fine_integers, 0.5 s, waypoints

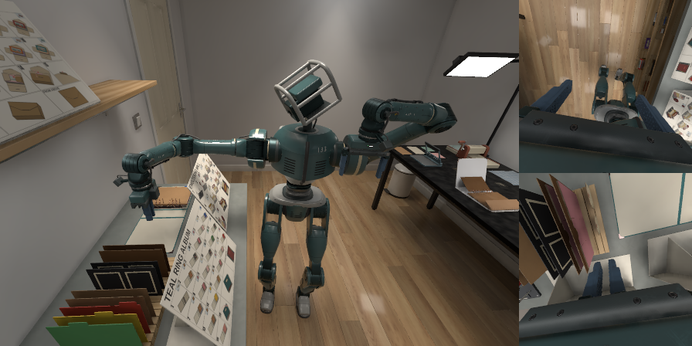R 424 -551 1097, 0 1 -100, -99 -17 0, 12. L 313 163 1270, 0 0 -100, 0 -100 0, 110. Base. Camera 1024 -99 1649, -86 -9 -50, -12 99 2
42435,-55069,109717,-23957,20181,58,1237,31260,16317,126955,31407,27,3,11000,0,0,0

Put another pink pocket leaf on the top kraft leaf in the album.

48477,-58802,105263,-23956,20181,58,1237,31260,16317,126956,31406,28,3,11000,-9,-2,-1
